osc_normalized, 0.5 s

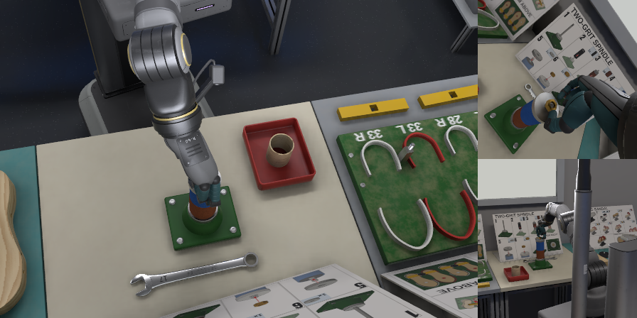R 664 -114 164, -1 0 -100, 100 0 -1, 15, tips 13 20 90, 14 58 91, 5 36 62. Camera 941 -248 824, -39 27 -88, 43 90 9

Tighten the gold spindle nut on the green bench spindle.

[-0.132, 0.097, 0.002, 0.000, 0.000, 0.001, 0.67, 0.006, 0.004, 0.001, 0.000, 0.000, 0.000, 0.000, 0.000, 0.000]
